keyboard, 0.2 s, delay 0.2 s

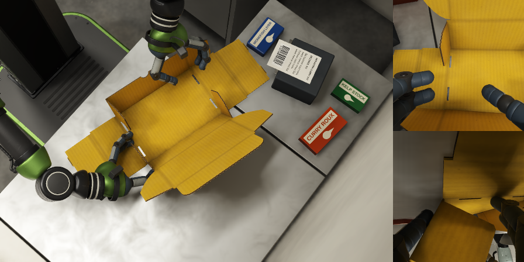R -121 1223 253, 56 56 61, -73 0 68, 80, tips 0 -42 150, 12 50 151, -12 61 150. L -14 1132 431, 39 83 -40, -83 12 -55, 55, tips 0 36 134, 12 -36 136, -12 -35 135. Base. Camera 2030, 1 97 25, 100 -1 0

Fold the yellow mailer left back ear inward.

R> x42 thumb 0 16 -7 index 0 -17 -5 middle 0 -18 -6 L> a13 f19 w22 i5 e5
